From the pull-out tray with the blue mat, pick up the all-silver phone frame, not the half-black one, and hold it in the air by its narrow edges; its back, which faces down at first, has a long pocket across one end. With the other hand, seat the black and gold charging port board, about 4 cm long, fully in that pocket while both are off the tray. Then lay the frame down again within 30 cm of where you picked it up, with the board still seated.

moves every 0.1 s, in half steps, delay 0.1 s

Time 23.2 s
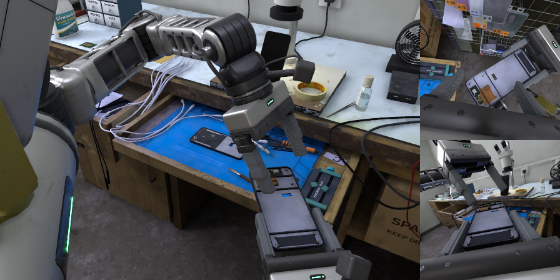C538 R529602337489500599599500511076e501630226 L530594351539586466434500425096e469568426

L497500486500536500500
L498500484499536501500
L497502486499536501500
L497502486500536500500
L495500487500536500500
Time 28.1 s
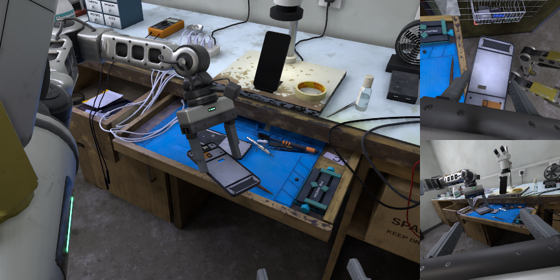C538 R531602315489500599599500511110e491627211 L505621388528586456420495440074e420572433

L470524557500480503500
L470524557500482500500
L468526557500482500500e456488483
L469526559500480503500
L470524557500480503500
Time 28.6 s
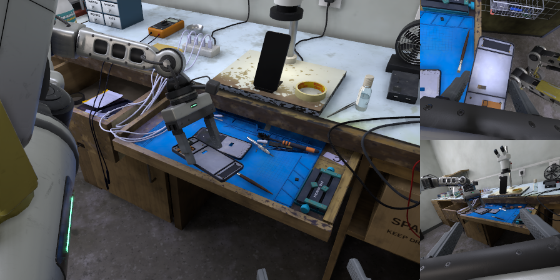C538 R531602315489500599599500511110e491627211 L496629404534586462432494426074e407566429

L470530555499482501500
L470536555500482500500
L476544546500486500500
L487552529500492500500
L495550514501496501500
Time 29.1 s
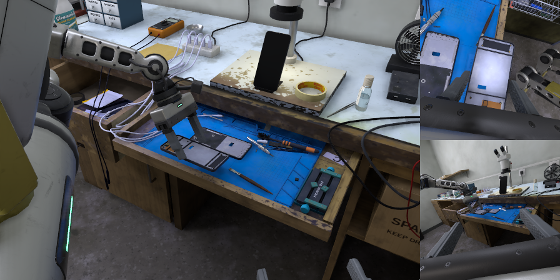C538 R531602315489500599599500511110e491627211 L488638419539586467446493416074e401564426

L497538503
L500526500
L500518500
L500512500
hold
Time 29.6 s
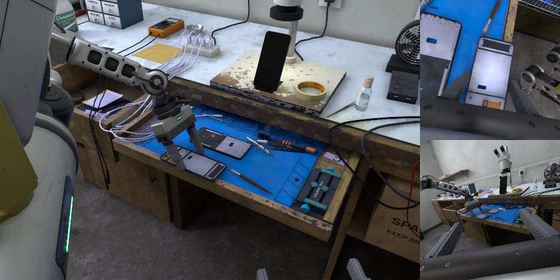C538 R531602315489500599599500511110e491627211 L488648421540586468447493415074e404565427

hold
L500500500
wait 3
L500500500500500500515
hold
hold
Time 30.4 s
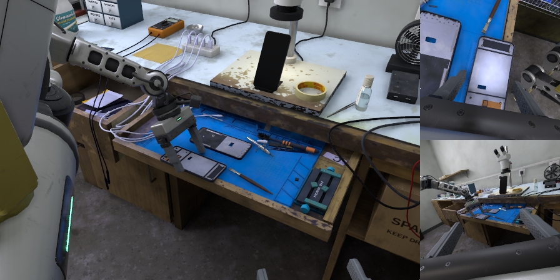C538 R531602315489500599599500511110e491627211 L488648421540586468447493415089e404565427

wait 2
L500488500
L499470501
L488448510
L476434519
L470428523
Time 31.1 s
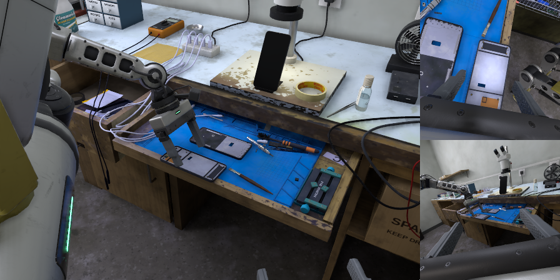C538 R531602315489500599599500511110e491627211 L486641422540586469448493415089e401563425

L468430525
L472442521
L481460515
L492478509
hold
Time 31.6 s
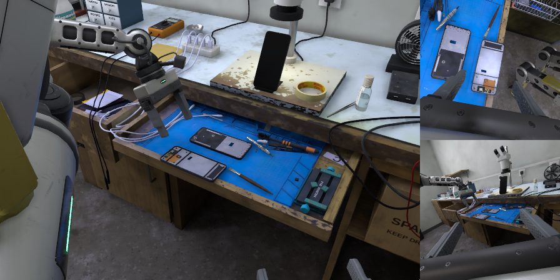C538 R531602315489500599599500511110e491627211 L479625427540586469448493415089e392559419

L500500500
hold
hold
hold
hold
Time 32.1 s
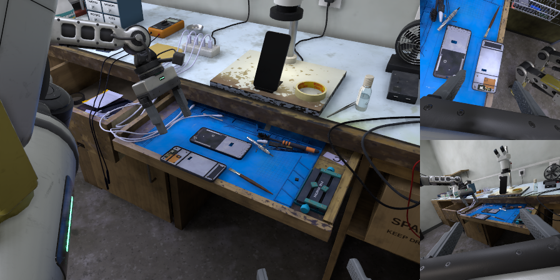C538 R531602315489500599599500511110e491627211 L479624428540586468447493415089e392559419

hold
hold
hold
hold
hold
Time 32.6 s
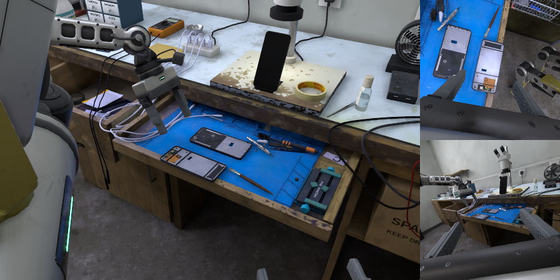C538 R531602315489500599599500511110e491627211 L479624428540586468447493415089e392559419

done
